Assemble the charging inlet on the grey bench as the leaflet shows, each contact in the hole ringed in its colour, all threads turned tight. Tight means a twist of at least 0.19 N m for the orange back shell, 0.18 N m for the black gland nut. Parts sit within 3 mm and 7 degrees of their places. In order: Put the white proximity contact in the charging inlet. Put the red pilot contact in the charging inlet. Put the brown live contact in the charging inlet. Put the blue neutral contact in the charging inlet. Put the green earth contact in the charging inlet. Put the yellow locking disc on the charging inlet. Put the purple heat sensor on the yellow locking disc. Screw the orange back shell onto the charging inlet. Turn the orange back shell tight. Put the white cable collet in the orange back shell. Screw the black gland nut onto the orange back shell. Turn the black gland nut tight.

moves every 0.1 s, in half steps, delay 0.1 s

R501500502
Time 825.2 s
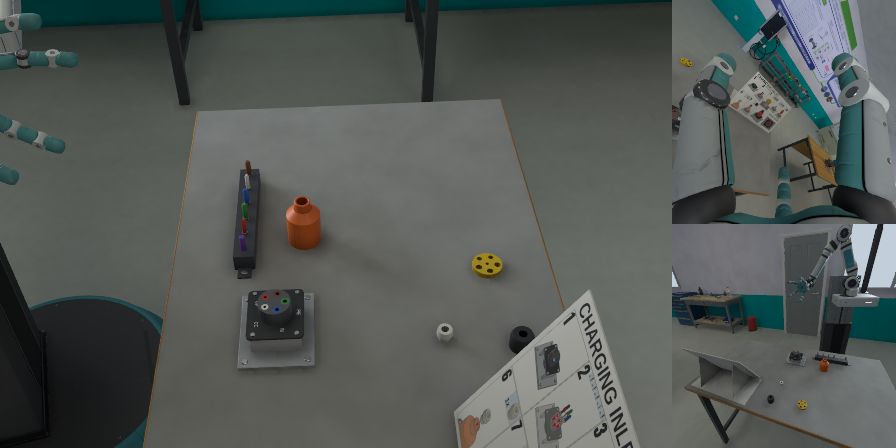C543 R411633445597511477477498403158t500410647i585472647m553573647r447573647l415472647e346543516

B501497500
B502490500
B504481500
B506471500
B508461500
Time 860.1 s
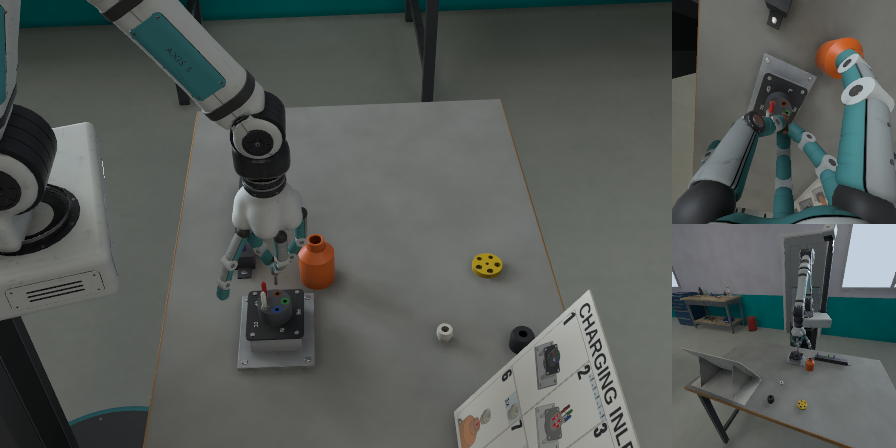C543 R473723466500600501587501450004t500490646i589471645m507508646r494508646l410471645e409580461

R499510498
hold
hold
hold
R497500499499500498500
R496504499499500496500
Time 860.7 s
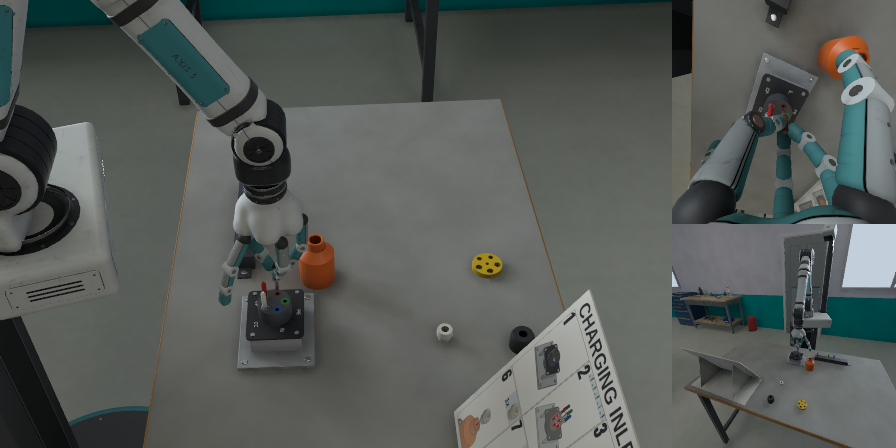C543 R473725466500600500587500451004t500490646i589471645m506509646r494508646l411471645e412581461

R496508499500500494500
R497508499
R499508498
R499510498
R499510498
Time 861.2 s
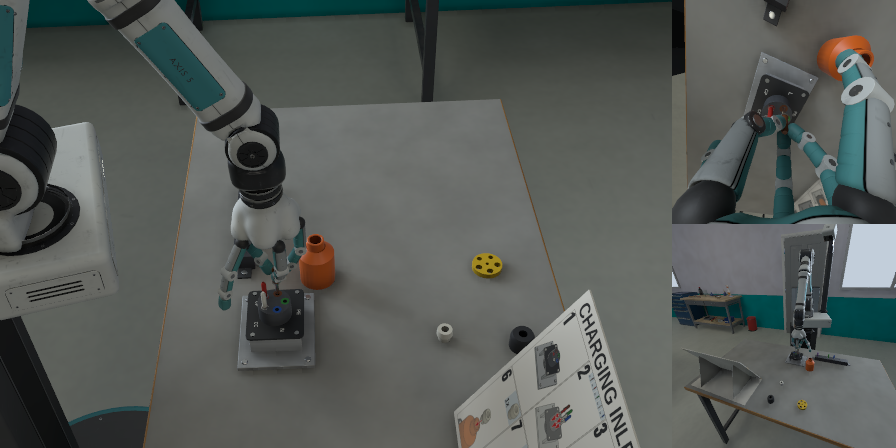C543 R472727466503600500587497451004t500490646i589471645m506509646r494508646l411471645e412581461

R499508498
R499508498
R499510498
R497510499
R497508499
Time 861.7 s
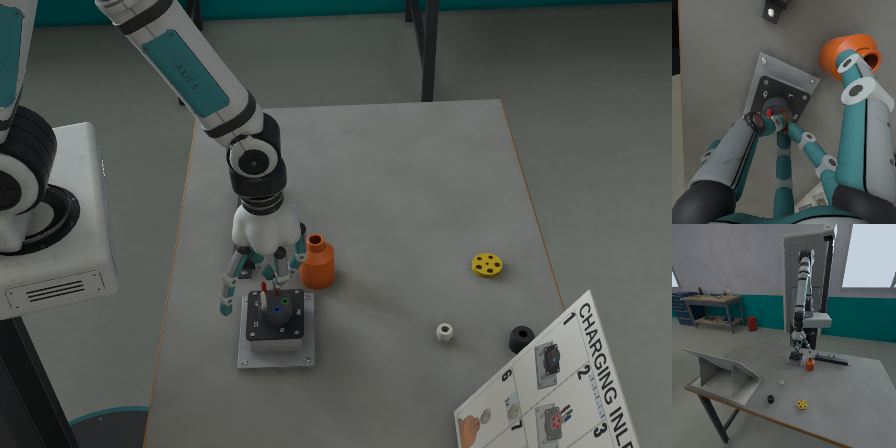C543 R472730466503600500587497451004t500490646i589471645m506509646r494508646l411471645e415582462

R497508499
R499510498
R499510498
R499508498
R499506498
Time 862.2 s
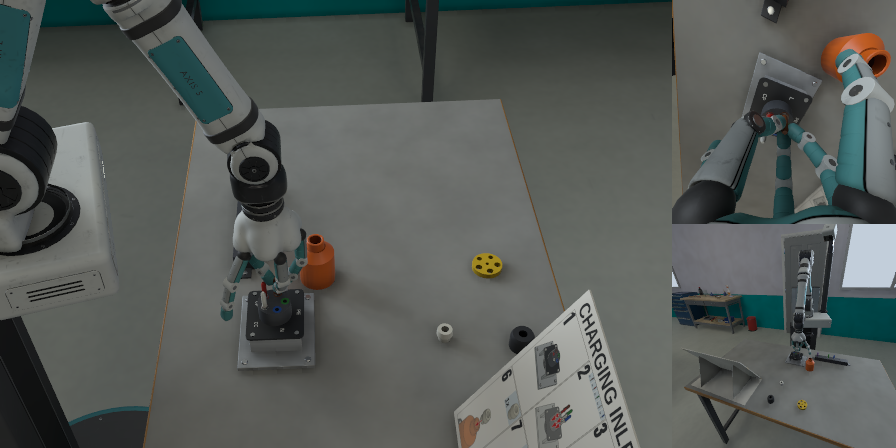C543 R472733466503600500587497451004t500490646i589471645m506509646r494508646l411471645e418583462

hold
hold
R499498498
hold
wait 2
R497500499t500512493m493490493r507491494
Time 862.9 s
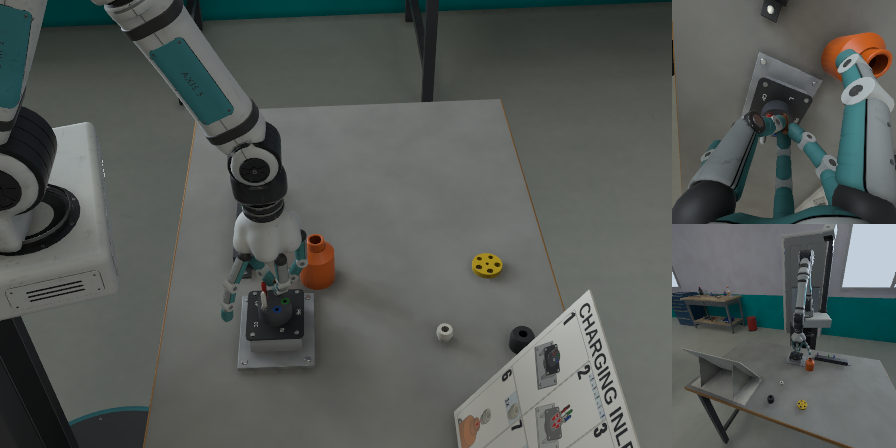C543 R472733466503600500587497451004t500490646i589471645m506509646r494508646l411471645e419583462

R497502499500502500500t500502499m499498499r501498499
R497502499500500500500t500499500m500501500r500501500
Rr500501500
Rt500499499m500501499r500501499
R499498498r499501499
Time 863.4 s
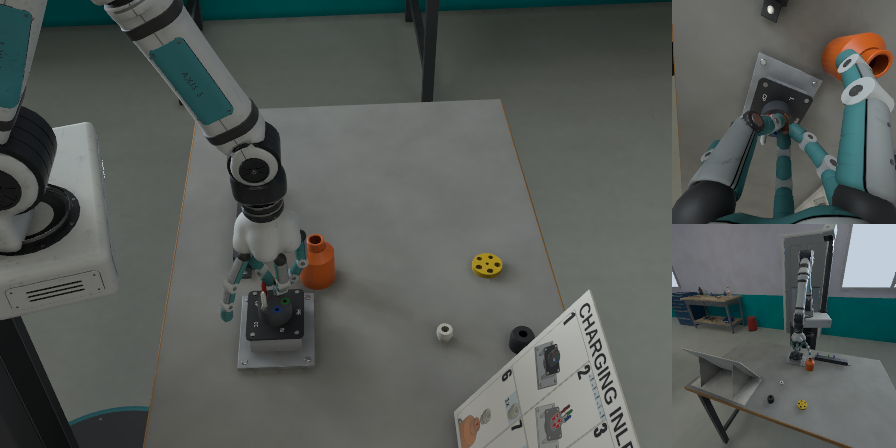C543 R472733466503600500587497451008t500489647i589471645m508510647r493509647l411471645e419583462

R499488498t500497500i503499499m502502500r498503500l497499499
R501474502t500498500m501501500r498502500
R502458512499494496500t500497500i505498498m502503500r498503500l495498498
R505450528499484492500t500497500i512496493m501502500l488496493
R509458556501468483500i513496492l487496492
